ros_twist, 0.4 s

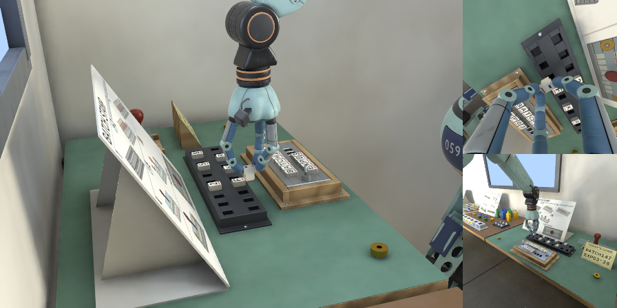R 565 34 909, 1 0 -100, 44 -90 0, 18, tips 0 -9 147, 28 16 148, -8 5 147. Base. Camera 880 904 1307, -27 -88 -38, -95 32 -5

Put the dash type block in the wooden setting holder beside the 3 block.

twist: {linear: {x: -0.178, y: -0.148, z: -0.002}, angular: {x: 0.00, y: 0.00, z: 0.00}}
gripper: {position: 0.004}
thumb: {thumb_x: 0.000, thumb_y: 0.000, thumb_z: 0.000}
index: {index_x: 0.000, index_y: 0.000, index_z: 0.000}
middle: {middle_x: 0.000, middle_y: 0.000, middle_z: 0.000}
cmd_vel: {linear: {x: 0.000, y: 0.000}, angular: {z: 0.000}}
